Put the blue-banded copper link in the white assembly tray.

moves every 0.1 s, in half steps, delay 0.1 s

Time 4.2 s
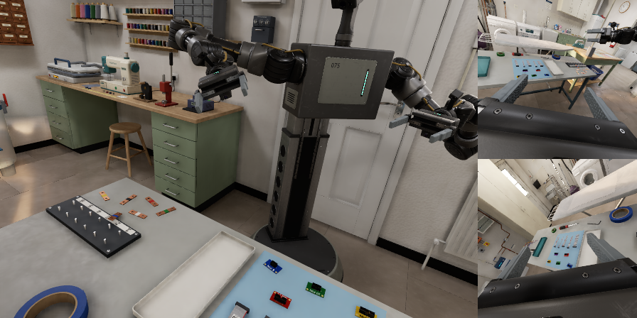C524 R495536414509528405410543504110e449501530 L629552435413520455454497589110e729576495

hold
R488508500502500502500
R470522501507500507500
R446540502514498512500
R423556502519498515500
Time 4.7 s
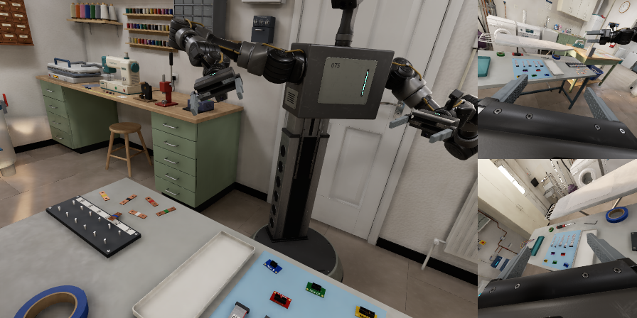C524 R487542414508535407407537506110e450500531 L629552435413520455454497589110e729576495

R409566502521498519500
R405572501523498521500
R403576501525500520500
R405576501525500520460
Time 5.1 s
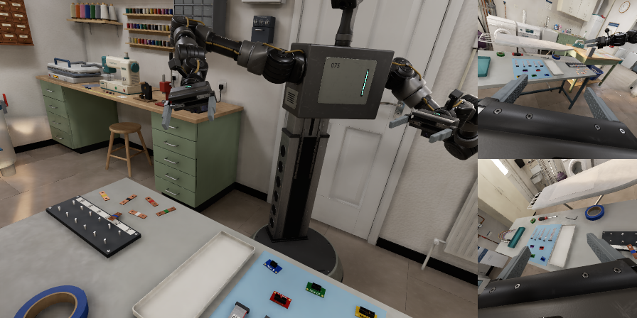C524 R469555414504549413403524509110e450498531 L629552435413520455454497589110e729576495

R407576500525498520460
R407580500523498521460
R409582500523500521460
R411582500523500521470
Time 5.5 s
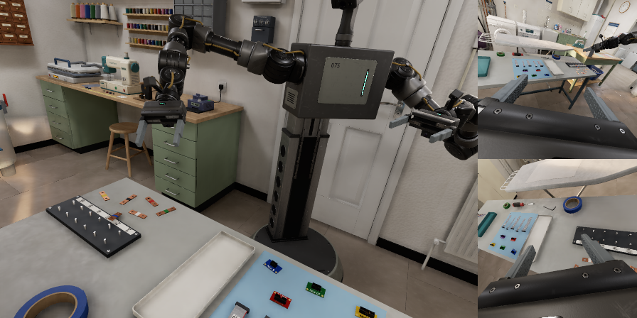C524 R450572414497564423401508511076e449499524 L629552435413520455454497589110e729576495

R415584497525498520500
R418588497525498520500e493534440
R428592493523500521500e493546440
R438592492522500521500
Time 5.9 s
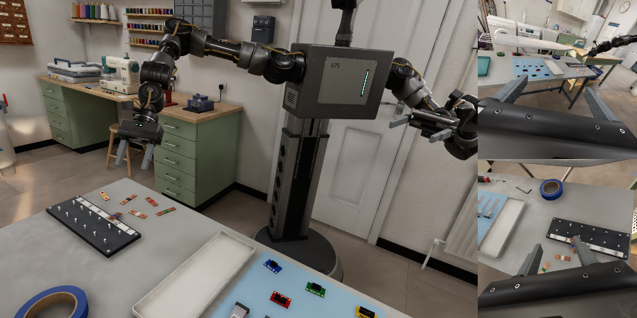C524 R433590413488575435401492509061e447506512 L629552435413520455454497589110e729576495

R454580489517500516500
R472564490509500509500
R487540494
hold
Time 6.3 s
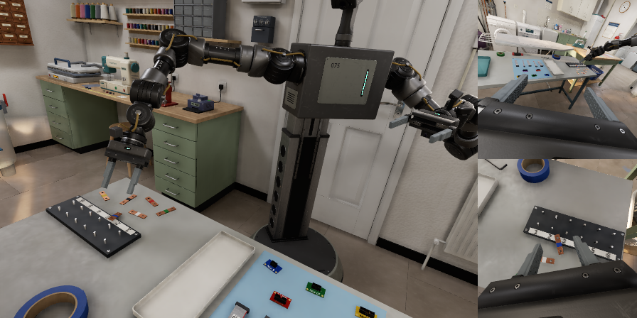C524 R425604411483579441402484507061e447513502 L629552435413520455454497589110e729576495

R500502500
R502498500
hold
hold
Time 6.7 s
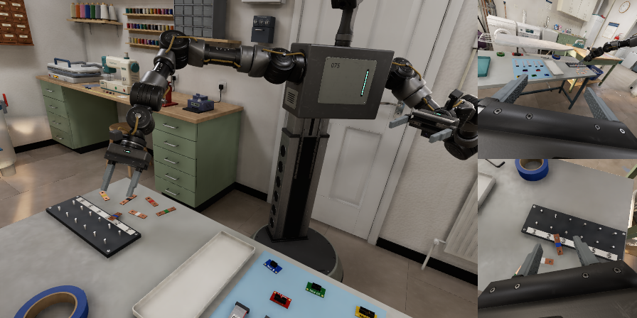C524 R425605411483579441402484508061e447513502 L629552435413520455454497589110e729576495

R494522489494500501472
R491546479488498502500
R493560481488498500500
R496558486490498500500
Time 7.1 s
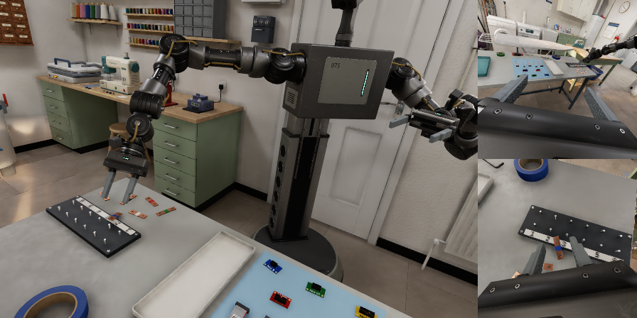C524 R424614408483575436402484508033e448518498 L629552435413520455454497589110e729576495

R499546494
R500534500
R500520500
R500514500
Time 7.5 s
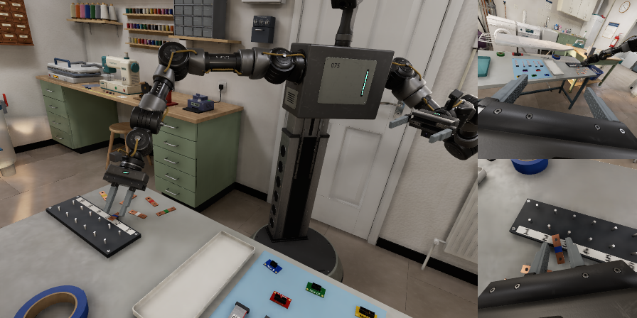C524 R424620407483574435402484508033e449523494 L629552435413520455454497589110e729576495

hold
hold
hold
R502498502498500500468
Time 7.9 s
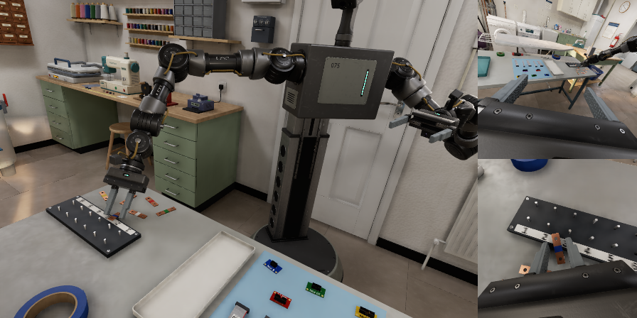C524 R424621407483574435402484508033e449524494 L629552435413520455454497589110e729576495

hold
R500502500
hold
hold
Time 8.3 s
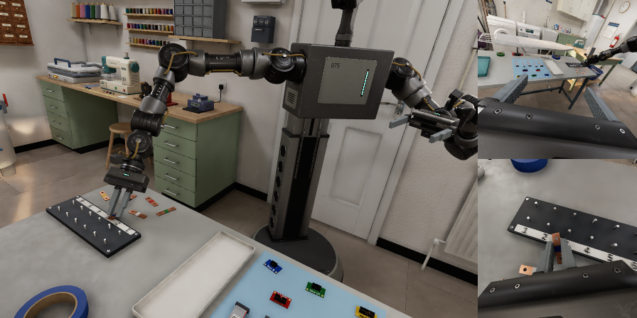C524 R424621407483573434402484508014e449524494 L629552435413520455454497589110e729576495

hold
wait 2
R504484497
R507466495502500500500
R522448484504500499500
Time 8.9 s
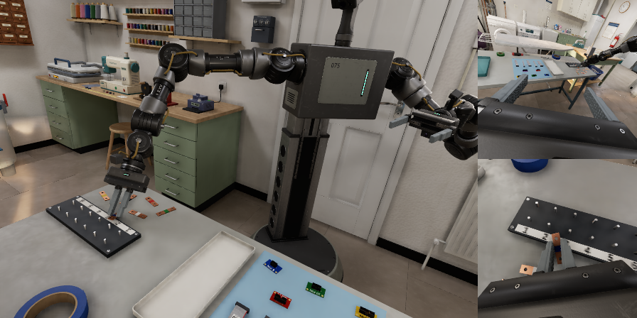C524 R424619407483573434402484508014e448522495 L629552435413520455454497589110e729576495

R540440473506500497500
R564446456507500495500
R582464443511500494500
R591482435513500494500
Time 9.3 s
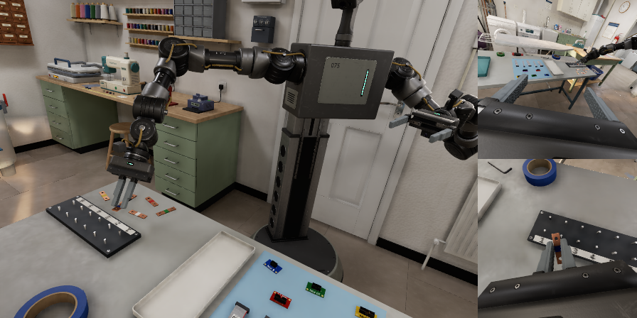C524 R437608398485577438401487507014e449520494 L629552435413520455454497589110e729576495

R595492432515500492500
R595498434513502492500
R595500434513502492500
R595502434513500494500
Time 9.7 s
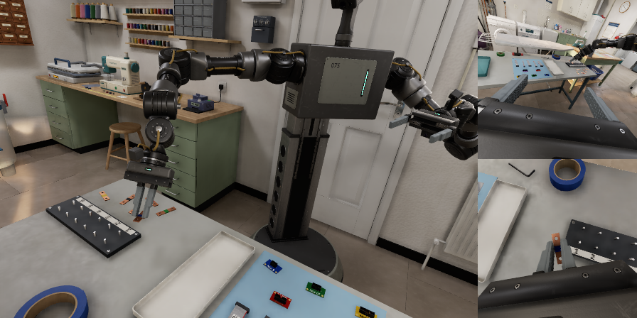C524 R456607385490583446401492507014e453529480 L629552435413520455454497589110e729576495

R595504434513500494500e550530405
R595504434513502494500e558524404
R595506434513502494500
R592516439513502494500
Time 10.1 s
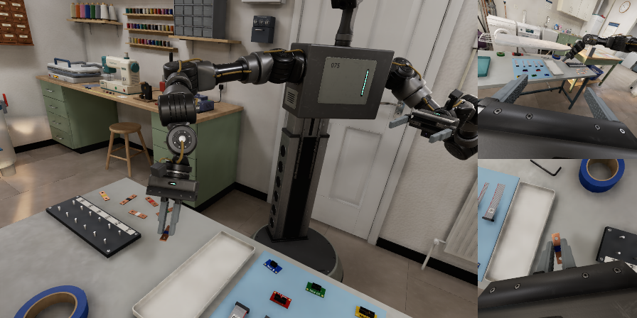C524 R474608372493588453400496507014e465535461 L629552435413520455454497589110e729576495

R582526443511500494500
R562534458509500494500
R540536473505500495500
R520524489
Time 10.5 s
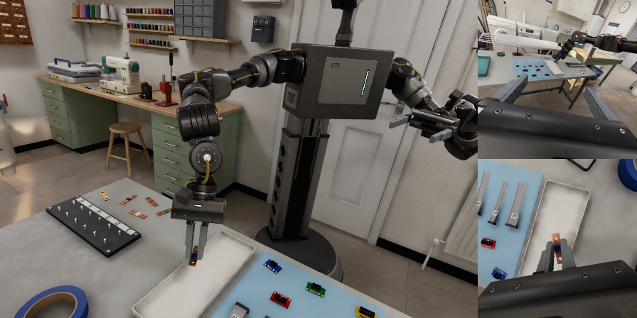C524 R489613362497592461400499507014e478539447 L629552435413520455454497589110e729576495

hold
R500498500500500500500
hold
hold
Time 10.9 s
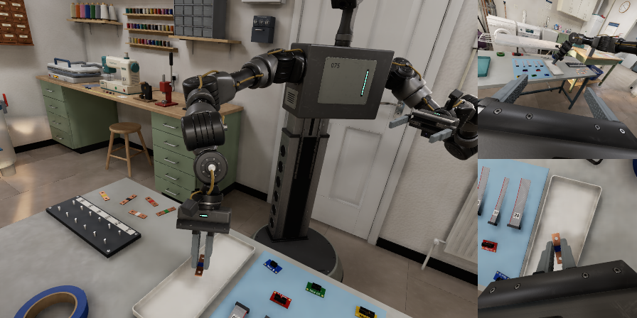C524 R491615361498592461400500507014e479540446 L629552435413520455454497589110e729576495

R505516495
R509532493
R507536495498502502500
R504528497
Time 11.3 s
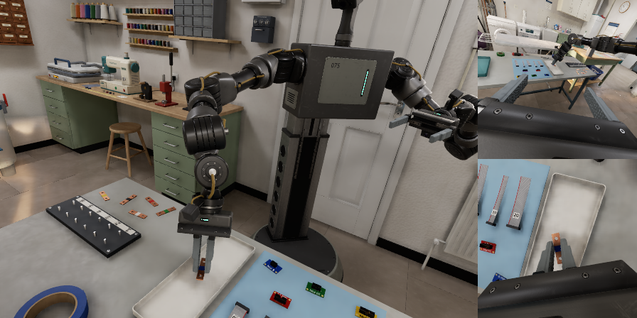C524 R492620360497592461400500507014e481542445 L629552435413520455454497589110e729576495

R500520500
R500512500500500500515
R500504500500500498514
hold
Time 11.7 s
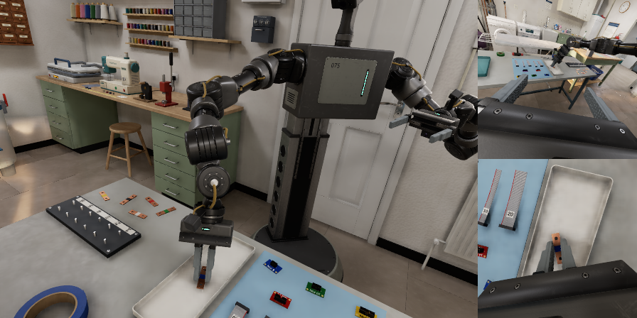C524 R492623360496592461400499508021e482544445 L629552435413520455454497589110e729576495

R500500500500500500500
hold
hold
R501480506
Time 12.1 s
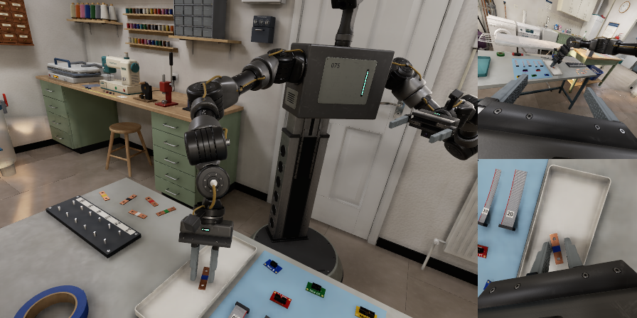C524 R492623360497592461400500508028e482544445 L629552435413520455454497589110e729576495

R502456512
R501430522492500501500
R501418532484500501540
R501416544480500501540
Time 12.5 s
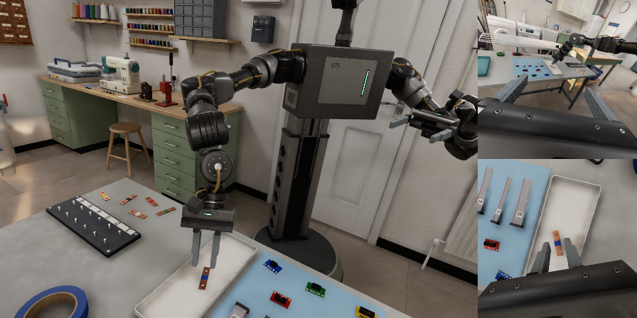C524 R492609365496589454400500508029e474539451 L629552435413520455454497589110e729576495

R502422548480500501540
R505438544482500501540
R503456534488498500540
R503478520494498499540
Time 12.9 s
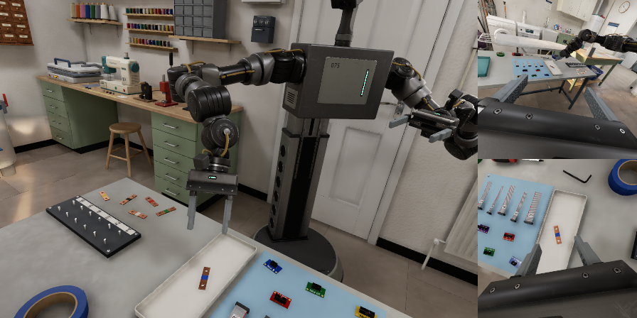C524 R493597373496583444400500507079e463534463 L629552435413520455454497589110e729576495

R501494506498500500531
hold
hold
hold
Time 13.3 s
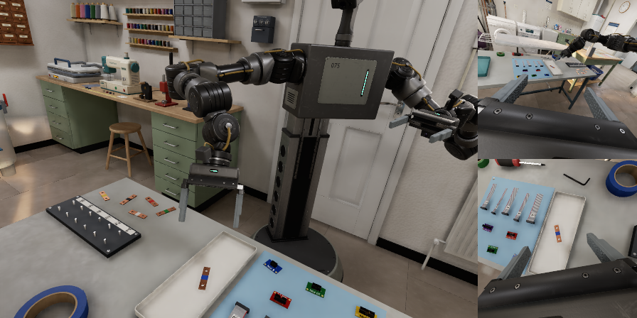C524 R493597373495582444400500508110e463533464 L629552435413520455454497589110e729576495

hold
hold
hold
hold
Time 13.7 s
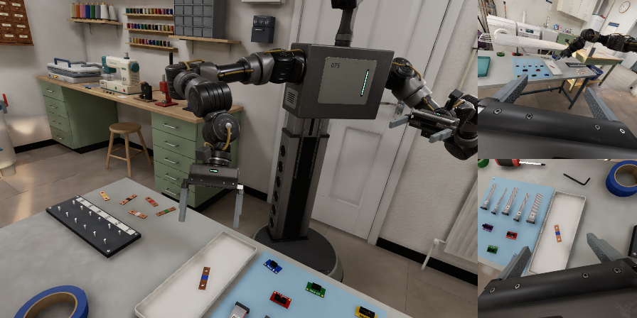C524 R493597373495582444400500507110e463533464 L629552435413520455454497589110e729576495

hold
hold
hold
hold
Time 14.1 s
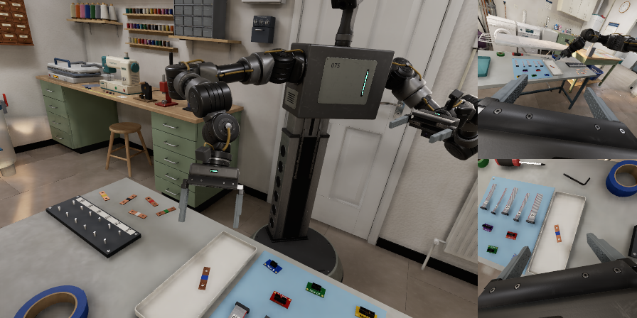C524 R493597373495583444400500507110e463533464 L629552435413520455454497589110e729576495

done
